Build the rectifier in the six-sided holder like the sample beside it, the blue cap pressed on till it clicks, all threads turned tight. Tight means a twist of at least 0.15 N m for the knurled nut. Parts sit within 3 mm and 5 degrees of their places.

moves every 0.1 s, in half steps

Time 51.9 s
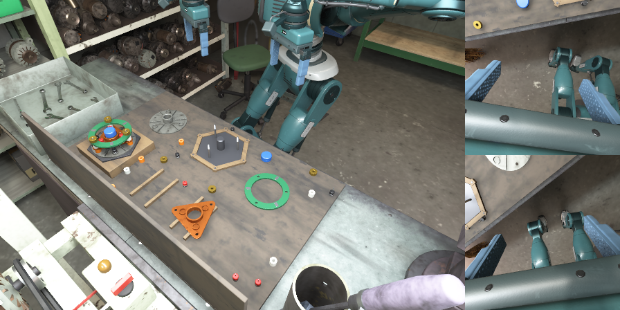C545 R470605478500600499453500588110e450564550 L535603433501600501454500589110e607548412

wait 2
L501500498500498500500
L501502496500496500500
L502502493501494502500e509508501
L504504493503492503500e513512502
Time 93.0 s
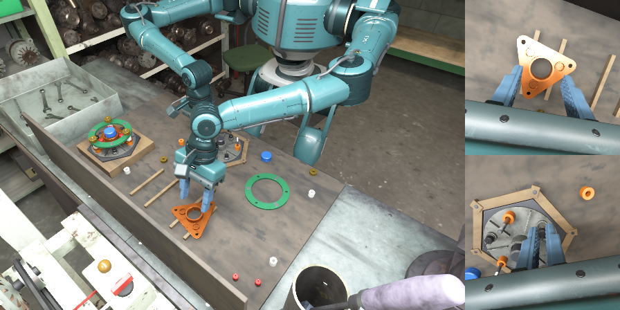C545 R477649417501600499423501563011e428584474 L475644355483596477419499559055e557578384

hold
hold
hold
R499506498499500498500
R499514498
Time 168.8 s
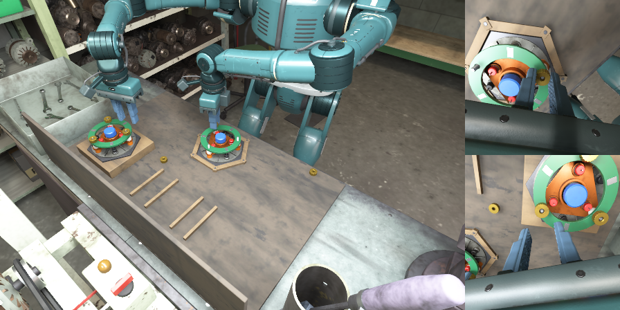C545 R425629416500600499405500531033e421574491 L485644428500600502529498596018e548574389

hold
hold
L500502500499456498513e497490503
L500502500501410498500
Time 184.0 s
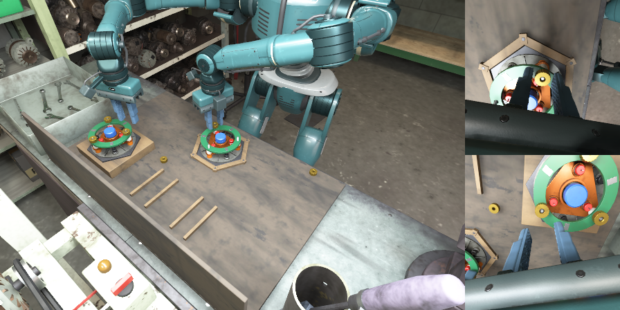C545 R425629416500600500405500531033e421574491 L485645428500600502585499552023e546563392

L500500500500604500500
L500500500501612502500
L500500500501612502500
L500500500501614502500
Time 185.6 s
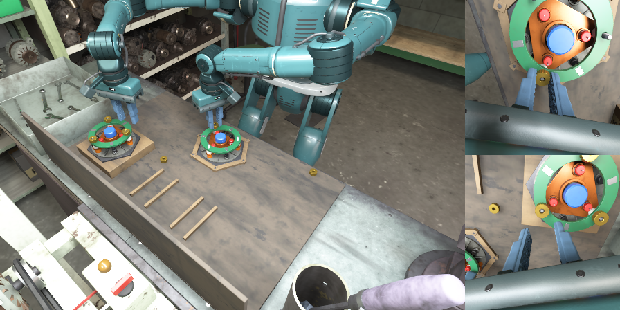C545 R425629416500600500405500531033e421574491 L485645428501600501410501457018e547571390

L499500502501614502500
L501500502502614501500
L501500502502612501500
L501500502501612502500
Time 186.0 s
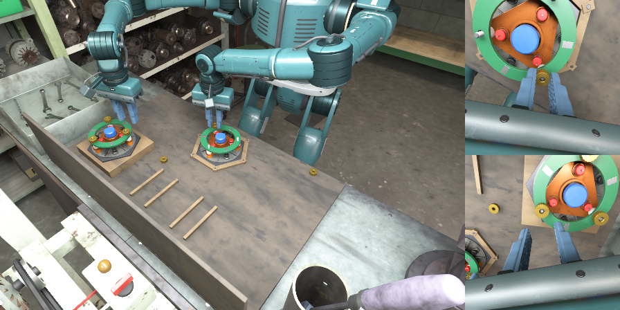C545 R425630416500600500405500531033e421574491 L485645428501600502407500536018e547572390

L501500502501612502500
L501500502501614502500
L501500502502614501500
L501500502502614501500
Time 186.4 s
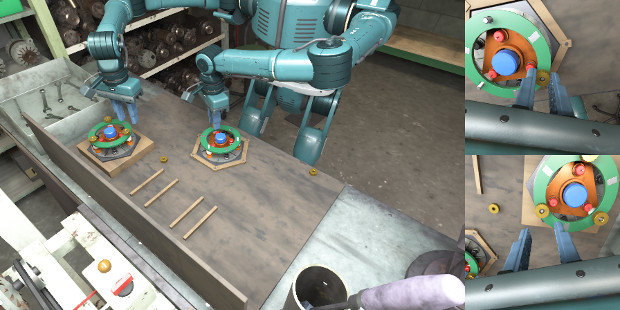C545 R425629416500600500405500531033e421574491 L485645428501600501463499593018e547573390

L500502500502612501500
L500502500501604502500
L500502500501568502500
hold
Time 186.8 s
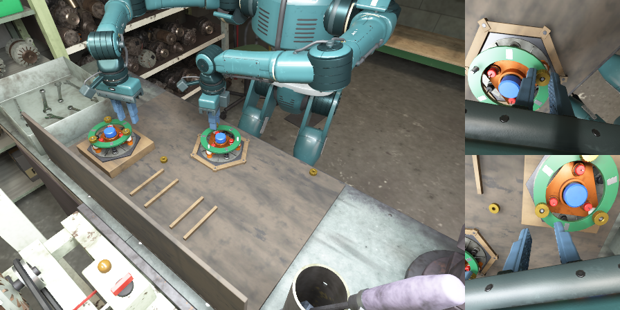C545 R425629416500600499405500531033e421574491 L485645428501600502531498595018e547574390

hold
hold
L500500500500456500513
L500500500502412499500e500494500
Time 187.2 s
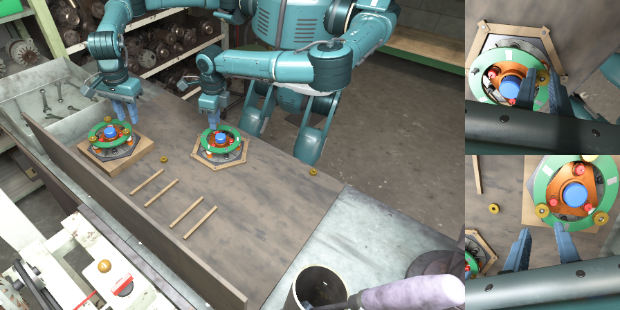C545 R425629416500600499405500531033e421574491 L485645428501600502522498598020e547574390

L500500500502392499500
L500500500499390498500
L500500500499390498500
L500500500499392498500
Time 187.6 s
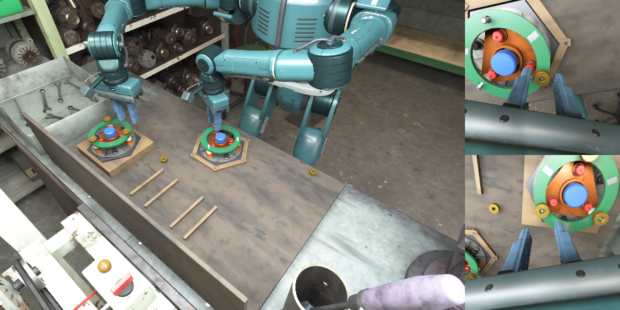C545 R425629416500600500405500531033e421574491 L485645429501600502446499584031e547573390

L502500499499392498500
L500500500499390498500e497492503
L500500500500390500500
L500500500500392500500
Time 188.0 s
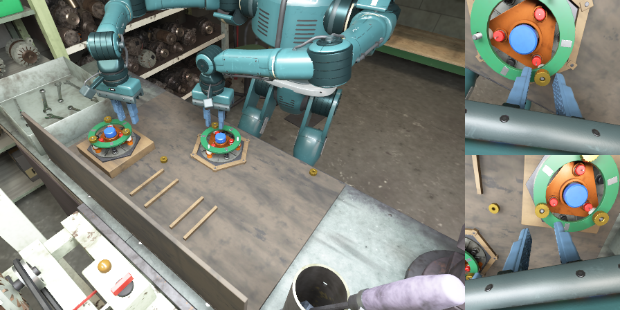C545 R425630416500600500405500531033e421575491 L485645428501600501402500521031e547572390

L500498500502392499500
L500500500501392498500
L500500500499390498500
L500500500499390498500
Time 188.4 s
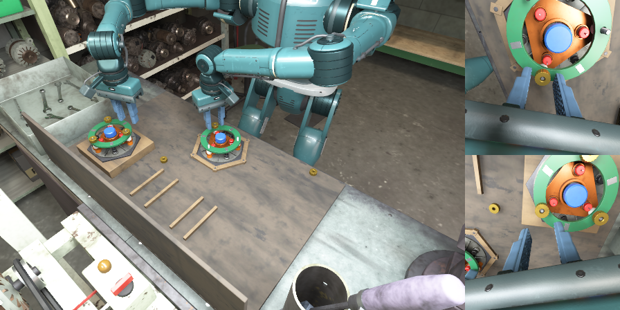C545 R425629416500600499405500531033e421574491 L485645428501600502417502445031e547571390

L500500500499392498500e497488503
L500500500499392498500
L500500500500392500500
L500500500500390500500
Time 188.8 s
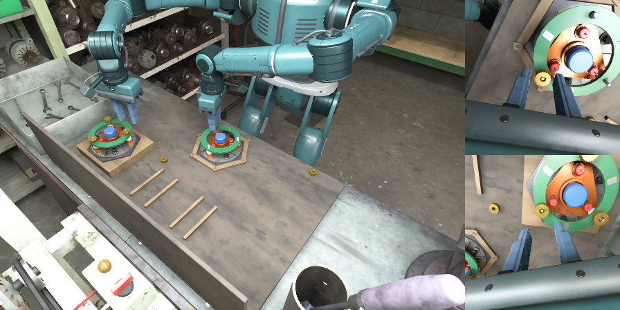C545 R425629416500600499405500531033e421574491 L485645429501600502480502402031e547569390

L499500498499390498500
L500500500501392498500
L500500500499392498500
L500500500499390498500e495484506
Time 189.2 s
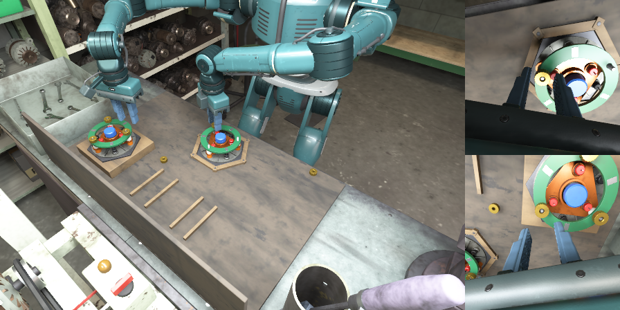C545 R425629416500600500405500531033e421574491 L485645428501600502556501417031e546568391

L501500502499390498500
L500500500499392498500
L500500500500392500500
L500500500500392500500
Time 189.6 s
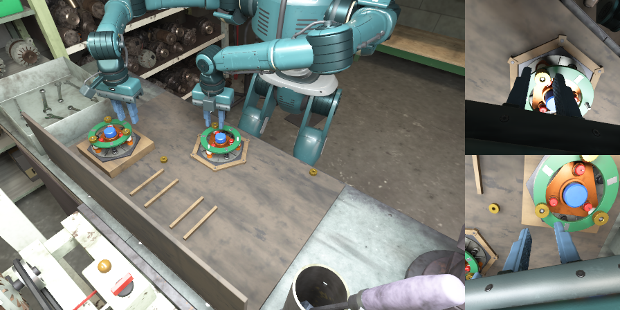C545 R425629416500600500405500531033e421574491 L485645428500600502598500482031e546565391

L500498500501392498500
L500500500501406498469
L500500500500478500500
L500500500500558500500
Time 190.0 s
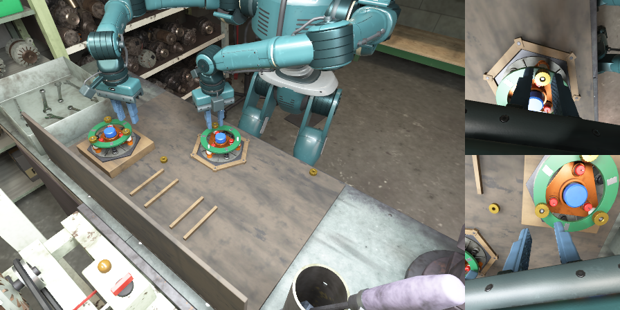C545 R425629416500600499405500531033e421574491 L485645428500600502594499535022e546564392

L500500500501600502500
L500500500501610502500
L500500500499610502500
L500500500499610502500
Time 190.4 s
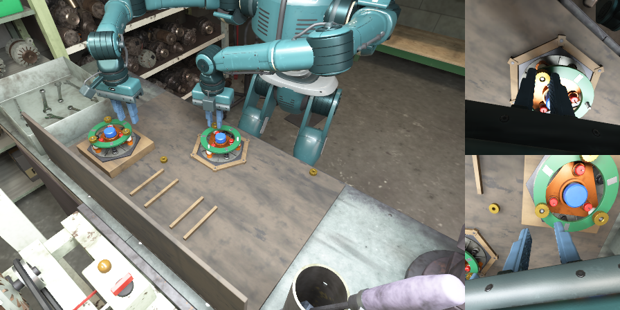C545 R425629416500600499405500531033e421574491 L485645428501600502592500461019e546566391

L500500500501610502500
L500500500501608502500
L498500501501608502500
L498500501501610502500
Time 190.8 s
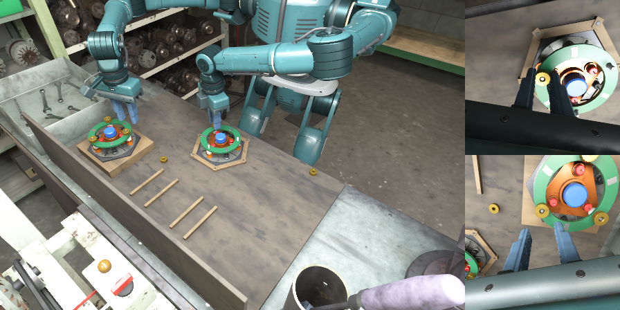C545 R425629416500600499405500531033e421574491 L485645428501600502537501407019e546569391

L498500501501610502500
L498500501501610502500
L498500501502610501500
L498500501502608501500
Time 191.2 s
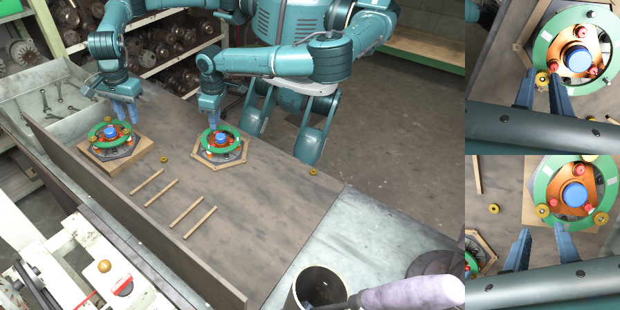C545 R425629416500600500405500531033e421574491 L485645428501600501459502409019e547570390

L498500501501608504500
L498500501501610504500
L500500500501610502500
L500500500501608502500e500498500
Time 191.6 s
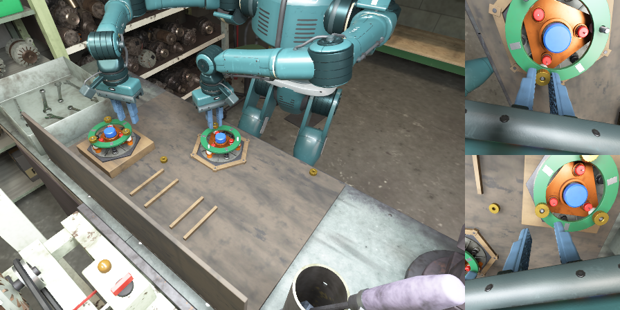C545 R425629416500600500405500531033e421574491 L485645428501600502406501465019e547572390

L500500500501608502500
L500500500501610502500
L500500500501610502500
L500500500501610502500
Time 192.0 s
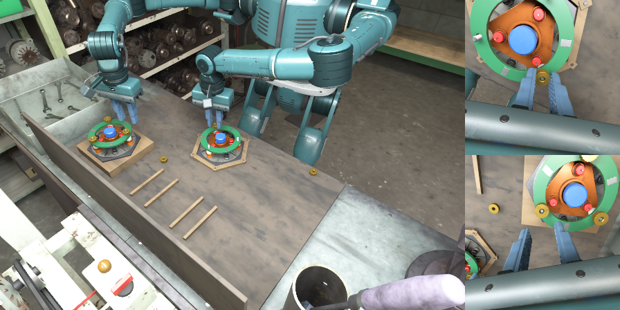C545 R425629416500600499405500531033e421574491 L485645428501600502409500541019e547572390

L500500500501610502500
L500500500501604502500
L500500500501568502500
L500500500501528502500
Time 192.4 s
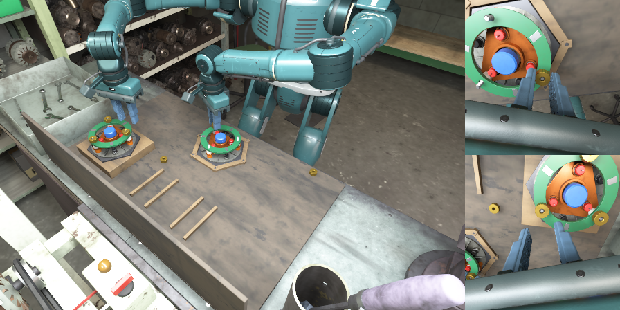C545 R425629416500600499405500531033e421574491 L485645428501600502454499589020e547573390

hold
hold
L500500500500544500500
L500500500500588500500
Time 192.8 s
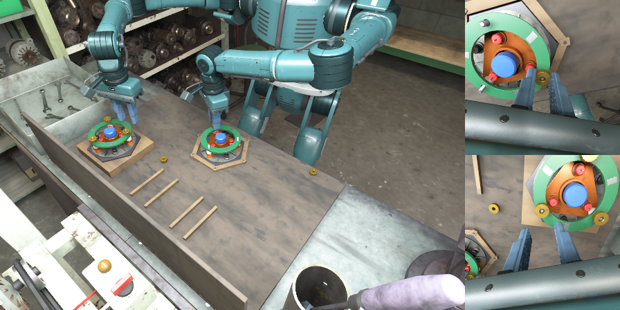C545 R425629416500600499405500531033e421574491 L485645428501600502467498594019e547573389

L500500500501606502500
L501500502501602502500
L500500500501566502500
L500500500500526500500
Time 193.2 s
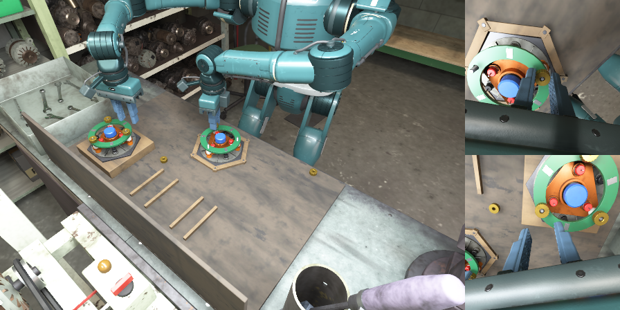C545 R425629416500600499405500531033e421574491 L485645428501600502531498595020e548574389

L500500500500506500500
hold
hold
L500500500500456500511
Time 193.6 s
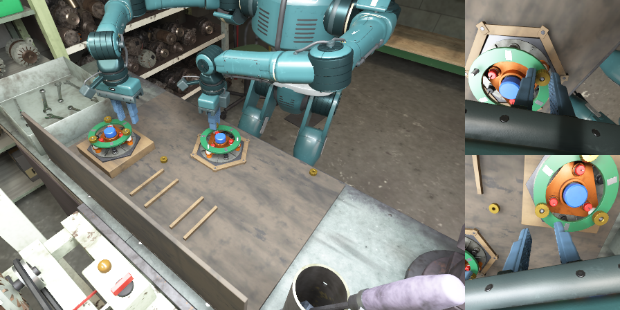C545 R425629416500600499405500531033e421574491 L485645428501600502533498594020e548574389

L500500500499412498500
L500500500499392498500
L500500500499390498500e497490503
L500500500500390500500
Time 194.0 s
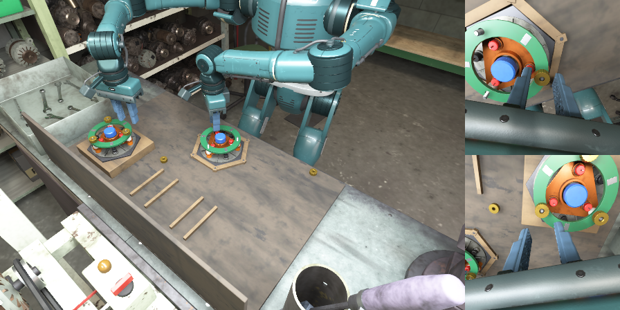C545 R425630416500600499405500531033e421575491 L485645428501600502464499593031e547573390

L500500500500392500500
L500498500501392498500
L500500500501406498469
L500500500500478500500
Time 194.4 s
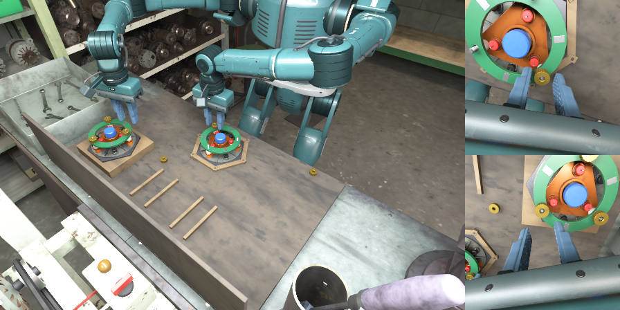C545 R425629416500600499405500531033e421575491 L485645428501600502410500543028e547572390

L500500500501558502500
L498500501501602502500
L498500501501604502500
L501500502501568502500
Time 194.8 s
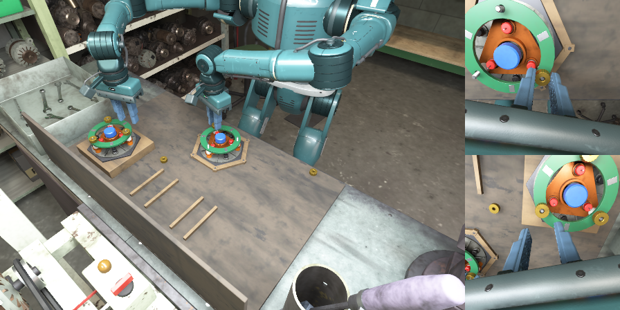C545 R425629416500600500405500531033e421575491 L485645428501600502446499584020e547573390

hold
L500500500500506500500
hold
hold
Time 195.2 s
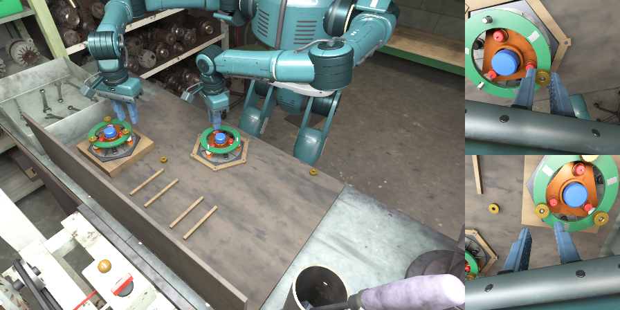C545 R425629416500600500405500531033e421575491 L485645428501600502456498590020e548574389

L498500501500544500500
L498500501501588502500
L501500502501606502500
L501500502501600502500
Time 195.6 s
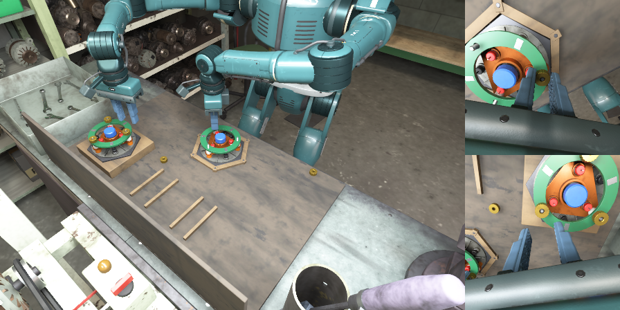C545 R425629416500600500405500531033e421575491 L485645428501600502503498600020e548574389

L500500500501568502500
hold
hold
hold
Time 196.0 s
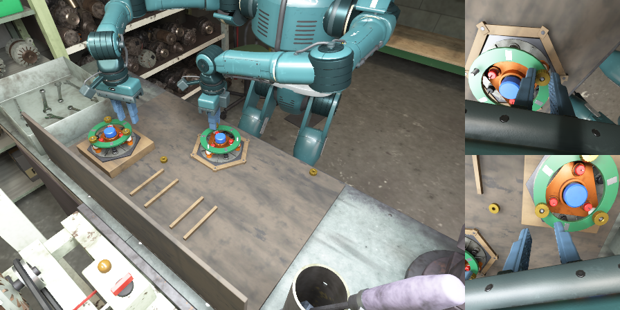C545 R425629416500600499405500531033e421575491 L485645428500600502533498595020e548575389

R514494491500496500500 L500500500500500500510
R530488482500490500500 L500500500500500500507
R551500468501486502500
R565520459500482500500 L500498500500498500500
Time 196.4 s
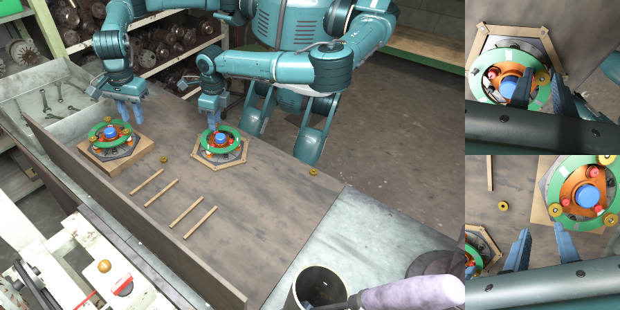C545 R431628412500600500403500526033e422574487 L485645428500600502533498595027e548575389

R570538455502480499500 L502482499500490500500
R567546459500480500500 L507464496500474500506
R555562466500482500500 L523462487500442500500
R540570475500482500500 L539472478500410500500
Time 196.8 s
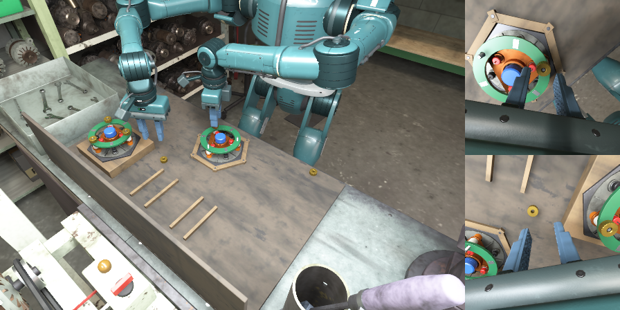C545 R444638404500600500401500512033e427579477 L487639427500600502512498599033e550571388

R521564487500486500500 L550486472500396500500
R509548495498490501500 L552496471500392500500e549478475
R502526499498494501500 L554502471500392500500
L554502471500392500500
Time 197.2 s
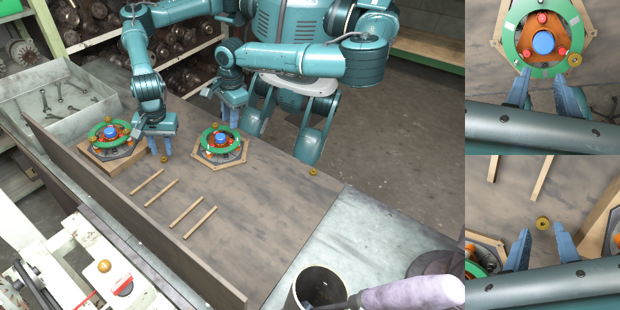C545 R447649402499600500400499504033e428584474 L498638421499600501439498579033e561567382

L554504471502392499500
L554508471502392499500
L554510471500392500500
R500500500 L553508469500392500500
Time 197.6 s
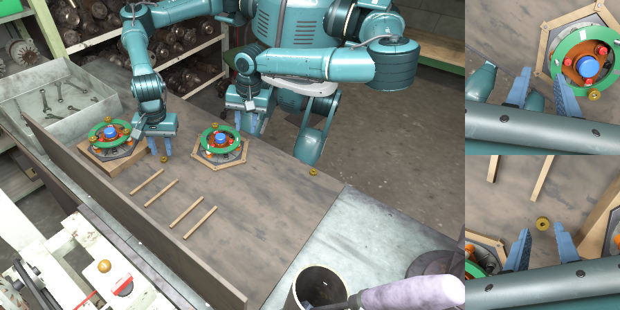C545 R447649402499600500400499503033e428584475 L509639415498600500401498513033e573567378

L554508471500392500500e555494487
L554510471500392500500e555494489
L554510471502392499500e558498491
L554510471502392499500e560502492
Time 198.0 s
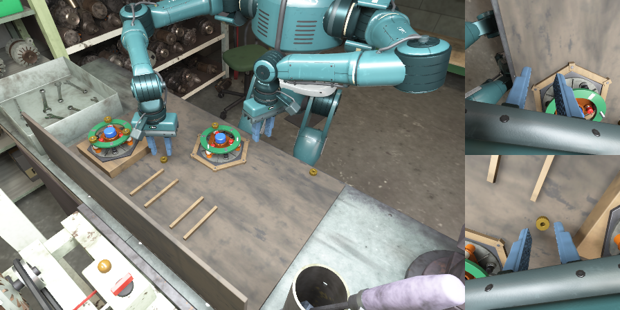C545 R447649402499600500400499503033e428584474 L521641409499600499421499439033e585566375

L554512471500392500500e563504493
L554512471500392500500e560504498
L554512471502392499500
L554510471502392499500
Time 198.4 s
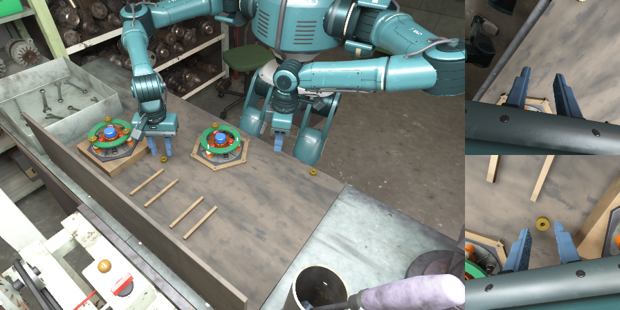C545 R447649402499600500400499503033e428584474 L532643403500600499488499401033e598567375

L554510471500392500500
L554512471500394500500
L554512471500394500500e564508512
L554512471501392502500e562506517
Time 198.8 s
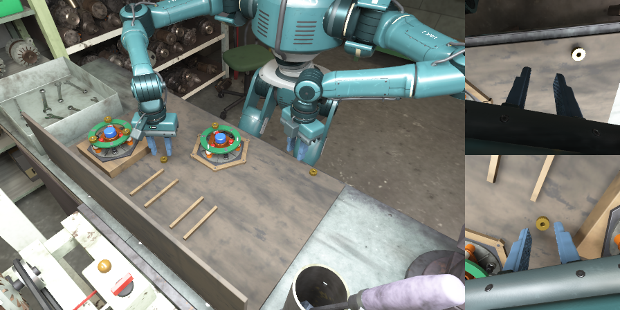C545 R447649402499600500400499503033e428584475 L544646397500600500561500421033e613570376

L552512471501392502500e562506519
L550512472500398500500
L541514477500414500500
L529514485500436500500
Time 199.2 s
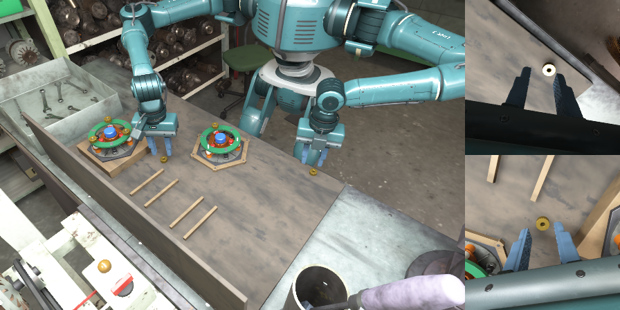C545 R447649402499600500400499503033e428584474 L554648391500600500598500481033e625572380

L515508493500466500500
hold
hold
L498500501500500500500
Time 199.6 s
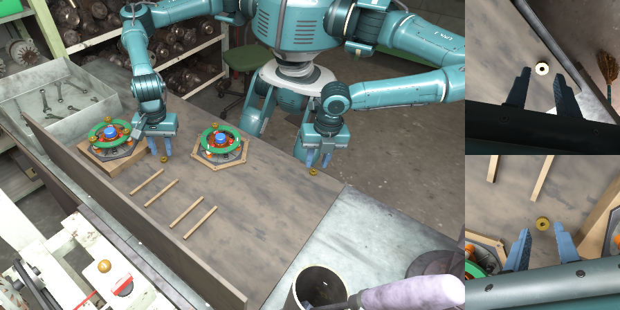C545 R447649402499600500400499503033e428584474 L556649391500600500600500496033e627573381

hold
R500504500
R498508501
R498520501
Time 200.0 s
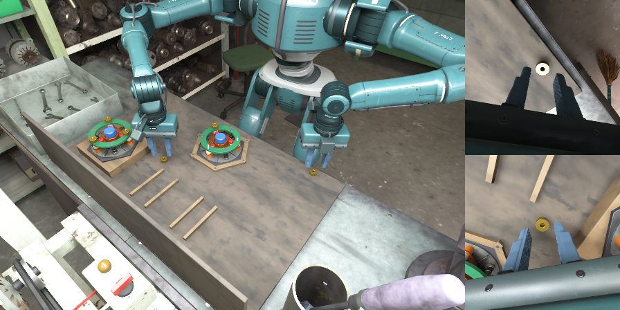C545 R447650402499600500400499503033e428584474 L555649391500600500600500497033e627573381

R500534500
R502536501
R500524500
R498512501
